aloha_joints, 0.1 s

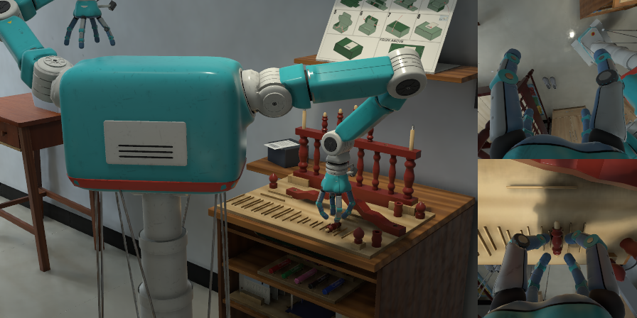R joints 19 102 -69 134 58 -46 -137, 193 -449 58, 0 0 -100, -99 -17 0, 35, tips 0 -24 123, 24 0 123, 0 25 123, -24 0 124. L joints 105 70 -65 87 -67 115 -44, 439 312 505, 0 0 -100, 0 -100 0, 126, tips 0 73 123, 73 0 123, 0 -73 123, -73 0 123. Torso joints 498. Base. Camera -1501 -368 746, 95 11 -30, 11 -99 -1
[1.824, 1.228, -1.132, 1.523, -1.168, 2.001, -0.761, 1.00, 0.000, 0.073, 0.123, 0.073, 0.000, 0.123, 0.000, -0.073, 0.123, -0.073, 0.000, 0.123, 0.334, 1.786, -1.211, 2.346, 1.020, -0.803, -2.385, 0.28, 0.000, -0.024, 0.123, 0.024, 0.000, 0.123, 0.000, 0.025, 0.123, -0.024, 0.000, 0.124, 0.498, 0.000, 0.000, 0.000]

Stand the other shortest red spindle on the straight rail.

[1.824, 1.229, -1.132, 1.523, -1.169, 2.001, -0.761, 1.00, 0.000, 0.073, 0.123, 0.073, 0.000, 0.123, 0.000, -0.073, 0.123, -0.073, 0.000, 0.123, 0.314, 1.739, -1.220, 2.314, 0.961, -0.798, -2.358, 0.28, 0.000, -0.024, 0.123, 0.024, 0.000, 0.123, 0.000, 0.025, 0.123, -0.024, 0.000, 0.124, 0.498, 0.000, 0.000, 0.000]
